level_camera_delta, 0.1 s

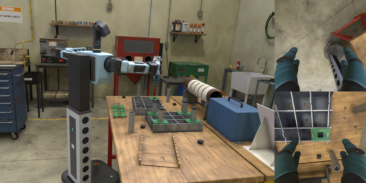R 189 419 1925, 0 100 0, -8 0 100, 111, tips 19 -64 131, 19 64 131, -19 64 131, -19 -63 132. L -491 387 2218, 0 100 0, 92 0 -40, 112, tips 19 66 131, 19 -66 131, -19 -66 131, -19 66 131. Base. Camera 619, 1 25 97, 100 -6 0

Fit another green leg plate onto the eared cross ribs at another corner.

R500500500500500500501t500500500i500500500m500500500r500500500 L500500500 B499499500
